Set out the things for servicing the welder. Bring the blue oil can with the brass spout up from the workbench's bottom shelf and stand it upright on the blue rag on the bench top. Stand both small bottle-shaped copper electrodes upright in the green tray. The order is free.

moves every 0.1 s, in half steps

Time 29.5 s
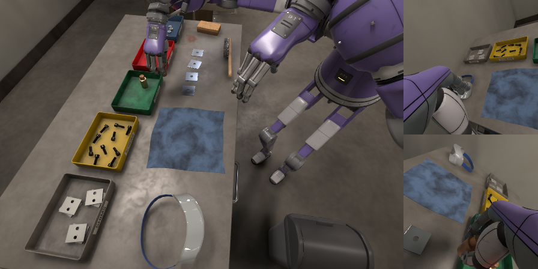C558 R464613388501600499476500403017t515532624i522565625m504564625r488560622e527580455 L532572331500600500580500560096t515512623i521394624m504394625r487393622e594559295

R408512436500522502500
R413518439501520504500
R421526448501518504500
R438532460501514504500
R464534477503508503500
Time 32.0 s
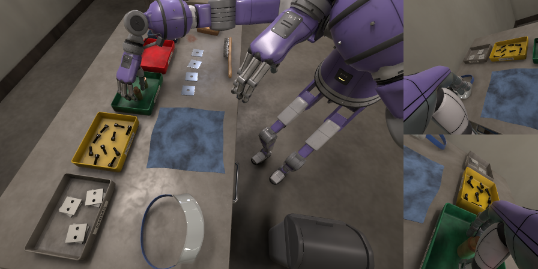C558 R443627373500600500460500408040t514519624i522575625m504574625r488575622e519582422 L532572331500600500580500560096t515512623i521394624m504394625r487393622e594559295

Ri499500500
hold
hold
R500476500 L493500479501504506500e518494480
R503450497t501496500i500503500m500504500r500503500 L488500454503510512500e540492456
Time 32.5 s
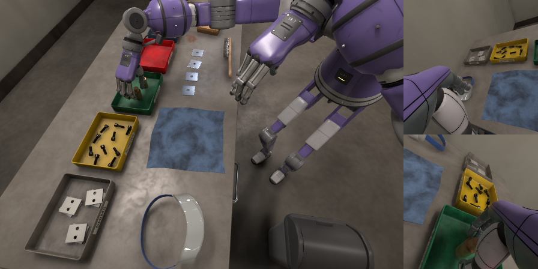C558 R443623373500600500460499408041t514519624i521575625m504575625r488576622e519581422 L531572328497600500581502558096t515512623i521394624m504394625r487393622e596559293

R513430487498502498500t501491500i500509500m500509500r500509500 L484494430506514519500e558496440
R527430476495506495500t500486500i500514500m500514500r500514500 L484488420510518525500e564514437
R548458457490512494500t500483500i500517500m500516500r500516499e505502550 L489474421510522526500e565522443
R568498436486514491500t500482500i500517500m500517500r500516499e508520556 L496462433508522527500e555526453
R577522430483516489500t500482499i500516499m500518500r500516500e511528551 L502450444508520529500e545530463
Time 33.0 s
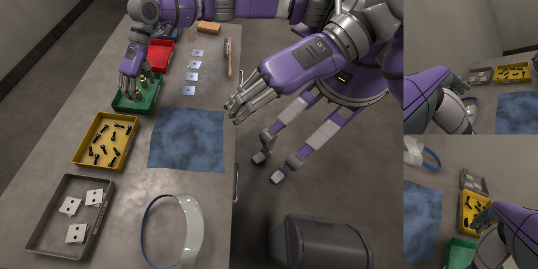C558 R453613363503600493453496412080t515499624i521595626m504594625r487595622e519580431 L527566311478597509588515545096t515512623i521394624m504394625r487393622e612562278

R581530429481516488500r500510500 L508440451510520528500
R579530429481516488500i500505499r500507500 L515430466510520526500
R577526432483516489500 L520424479508520525500
R581520431486516491500 L520438489506514519500
R583510430486516491500 L515456495505510511500
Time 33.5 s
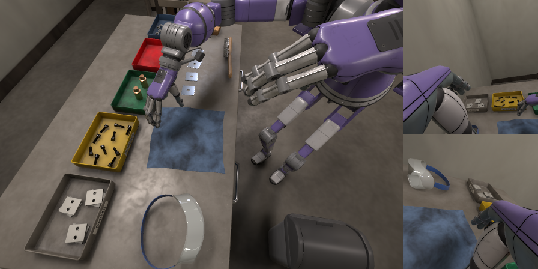C558 R478620342510597476438487422096t515488623i521606624m504606625r487607622e522587438 L531547303458588522589534531096t515512623i521394624m504394625r487393622e621565273

R584498434486516491500e502508498 L506478501
R588492435488518490500e497500488 L502492502500500502500
R586480436488518492500
R585474438490516494500
R585466440492516493500
